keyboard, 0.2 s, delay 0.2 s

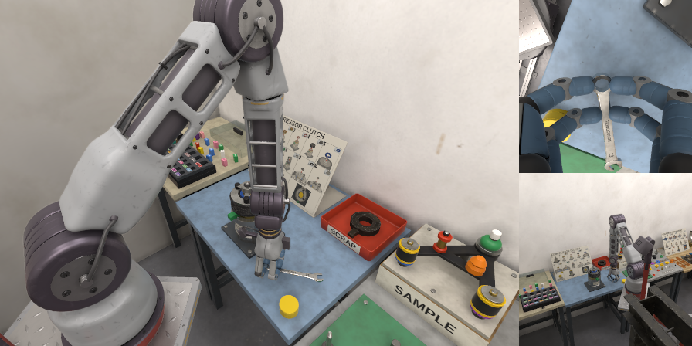R -5 674 500, 0 100 -3, 33 3 94, 13, tips 19 -17 130, 18 12 129, -18 11 130, -18 -12 130. Base. Camera 709, -3 56 83, 100 6 0

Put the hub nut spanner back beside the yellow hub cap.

> x13
